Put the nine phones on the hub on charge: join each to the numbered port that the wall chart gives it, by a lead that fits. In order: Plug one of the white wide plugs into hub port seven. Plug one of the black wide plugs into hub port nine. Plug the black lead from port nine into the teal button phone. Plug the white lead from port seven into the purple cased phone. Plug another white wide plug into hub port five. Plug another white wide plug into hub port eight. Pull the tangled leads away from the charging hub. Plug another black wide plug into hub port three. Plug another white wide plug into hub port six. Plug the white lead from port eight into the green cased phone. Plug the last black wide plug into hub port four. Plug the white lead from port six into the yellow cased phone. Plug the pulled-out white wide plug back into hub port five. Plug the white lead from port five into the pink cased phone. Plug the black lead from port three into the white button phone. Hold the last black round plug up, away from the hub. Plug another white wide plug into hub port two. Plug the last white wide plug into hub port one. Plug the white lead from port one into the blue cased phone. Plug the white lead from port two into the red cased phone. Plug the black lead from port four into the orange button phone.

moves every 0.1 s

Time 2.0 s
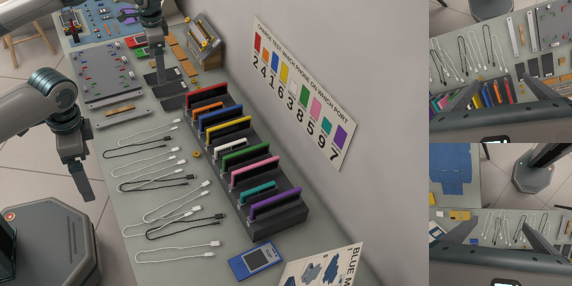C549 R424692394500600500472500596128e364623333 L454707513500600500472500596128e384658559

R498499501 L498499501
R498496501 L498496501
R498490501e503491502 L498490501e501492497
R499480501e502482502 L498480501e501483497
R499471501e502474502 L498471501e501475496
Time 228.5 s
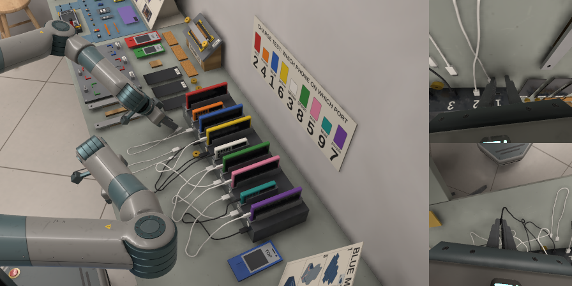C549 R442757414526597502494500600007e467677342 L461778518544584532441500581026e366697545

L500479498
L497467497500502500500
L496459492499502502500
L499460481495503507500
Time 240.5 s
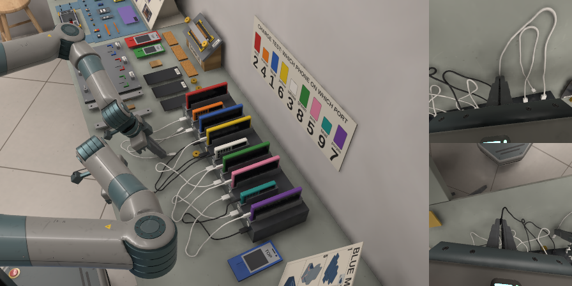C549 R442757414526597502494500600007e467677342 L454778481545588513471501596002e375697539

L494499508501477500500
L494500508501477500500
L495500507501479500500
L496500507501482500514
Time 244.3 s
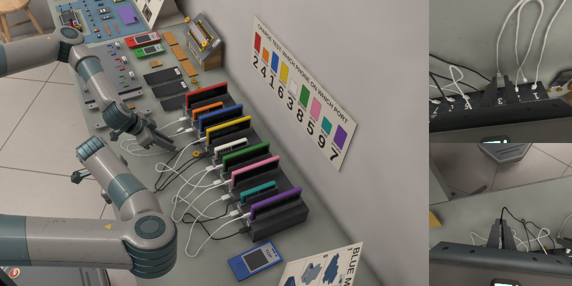C549 R442757414526597502494500600007e467677342 L462775488558578521466500594021e373701539

L499512498501502497500
hold
L499503499500501499500
hold
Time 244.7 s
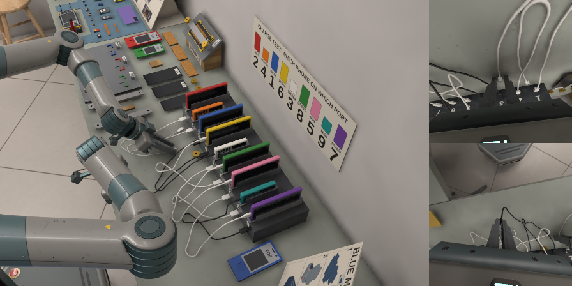C549 R442757414526597502494500600007e467677342 L462778488561576521468500595021e372703539

hold
hold
L499501500500500500479
hold
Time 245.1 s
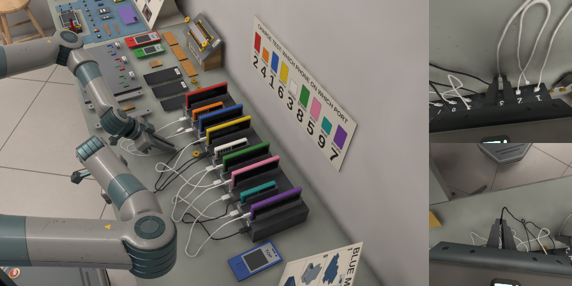C549 R442757414526597502494500600007e467677342 L462778488562576521468500595010e372703539

hold
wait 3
L498494500
L496486499
L493474499
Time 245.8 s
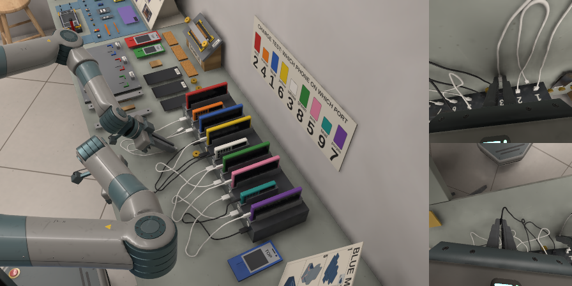C549 R442757414526597502494500600007e467677342 L462776488562576520468500595011e372703540

L490464499
L487455499
L486449499
L484445498496500500500
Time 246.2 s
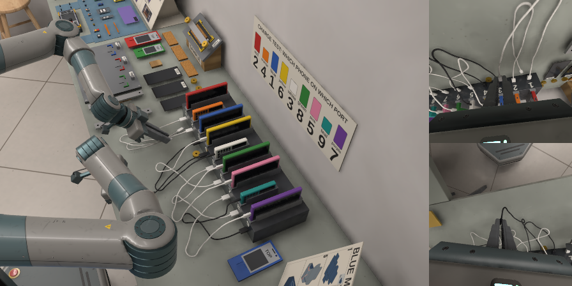C549 R442757414526597502494500600007e467677342 L458761487562576520468500595011e370696543

L483444498492500500500e485466517
L481443499488501499500
L481443499485501499500
L482445499481503499500
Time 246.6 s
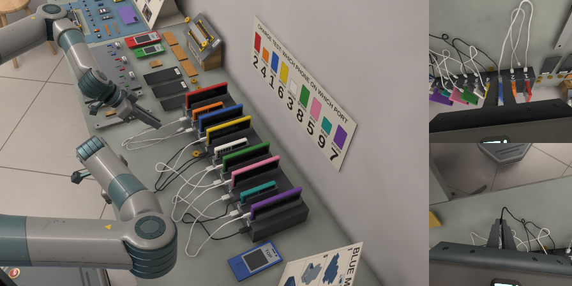C549 R442757414526597502494500600007e467677342 L452743487563577509469514594011e363685549

L486447498479504499500
L492455498477505499500
L499464498475505499500
L510478498473504497500
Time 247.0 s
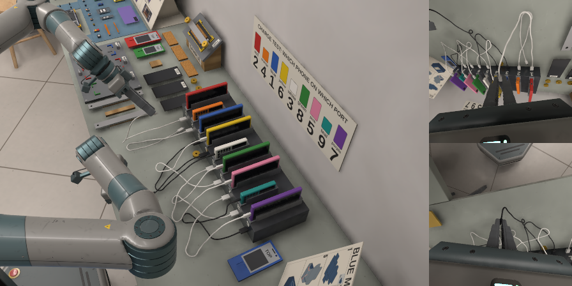C549 R441757414526597502494500600007e467677342 L450729487563577486474538589011e350678556

L520491499471502494500
L529506500469499490500
L534516501468495487500e482537500
L533525501468492485500
